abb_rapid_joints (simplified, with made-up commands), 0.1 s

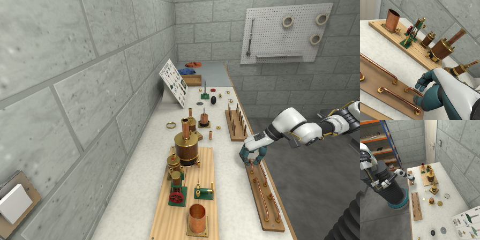R joints -13 30 121 8 -73 36, 381 -364 51, 1 0 -100, 94 -35 1, 16, tips 15 31 125, 24 62 125, 6 62 126, -10 40 66, -21 39 60. Torso joints 450. Base. Camera 763 83 592, -17 -84 -52, -97 24 -6
MoveAbsJ [-13.2,30.0,121.1,8.4,-73.3,36.3], v10, fine, tool0;
g_MoveTo 15.8;
Set_thumb [14.7,31.5,124.7];
Set_index [24.0,62.4,125.1];
Set_middle [6.3,62.3,125.5];
Set_ring [-9.9,40.4,65.9];
Set_little [-21.1,39.2,59.7];
Set_torso [450.4];
Set_base [0.0,0.0,0.0];

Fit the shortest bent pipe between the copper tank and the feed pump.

g_MoveTo 4.6;
Set_thumb [14.7,37.7,124.5];
Set_index [23.9,58.4,125.1];
Set_middle [6.3,56.4,125.5];
Set_ring [-10.0,40.4,65.8];
Set_little [-20.5,39.3,59.2];
Set_base [0.0,-0.1,0.0];
